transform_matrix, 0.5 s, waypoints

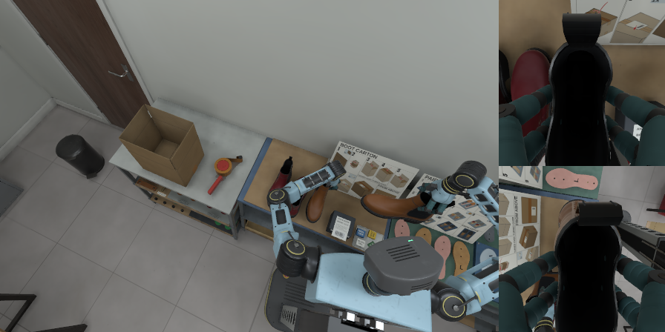R 411 -218 532, -8 2 -100, -100 0 8, 43, tips 19 -28 130, 19 31 130, -19 29 131, -19 -28 130. L 548 92 213, 14 -4 -99, -16 -99 2, 42, tips 18 27 129, 19 -31 131, -19 -31 131, -19 26 130. Base. Camera -74 338 1482, 43 12 -89, 26 -96 0
right matrix: 0.002 -0.997 -0.075 0.411 -1.000 -0.004 0.019 -0.218 -0.019 0.075 -0.997 0.532; gripper: 0.043; thumb: 0.019 -0.028 0.130; index: 0.019 0.031 0.130; middle: -0.019 0.029 0.131; ring: -0.019 -0.028 0.130
left matrix: 0.977 -0.164 0.137 0.548 -0.159 -0.986 -0.042 0.092 0.141 0.019 -0.990 0.213; gripper: 0.042; thumb: 0.018 0.027 0.129; index: 0.019 -0.031 0.131; middle: -0.019 -0.031 0.131; ring: -0.019 0.026 0.130
base: 0.000 0.000 0.000

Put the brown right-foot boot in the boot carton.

right matrix: 0.002 -0.997 -0.074 0.410 -1.000 -0.004 0.024 -0.218 -0.024 0.074 -0.997 0.533; gripper: 0.029; thumb: 0.019 0.002 0.118; index: 0.019 -0.017 0.105; middle: -0.019 -0.018 0.104; ring: -0.019 0.018 0.103
left matrix: 0.959 -0.253 0.125 0.543 -0.249 -0.967 -0.049 0.091 0.134 0.016 -0.991 0.416; gripper: 0.027; thumb: 0.018 -0.003 0.117; index: 0.019 0.016 0.106; middle: -0.019 0.017 0.106; ring: -0.019 -0.019 0.103
